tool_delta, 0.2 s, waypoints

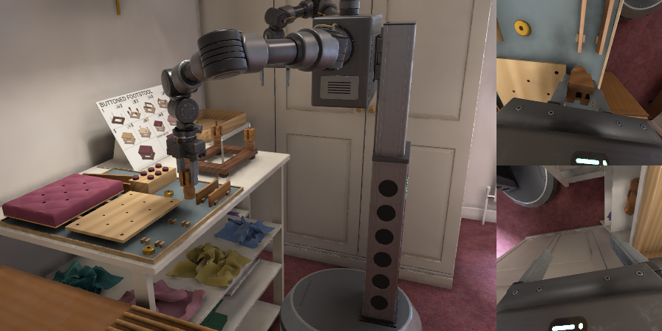R 111 321 2039, 0 100 0, -93 0 36, 110. L -190 464 1218, 0 100 0, 84 0 -54, 36. Base. Camera 575, -1 33 94, 100 3 0

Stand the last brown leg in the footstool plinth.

R499500500 L531490480500500538490 B500500500
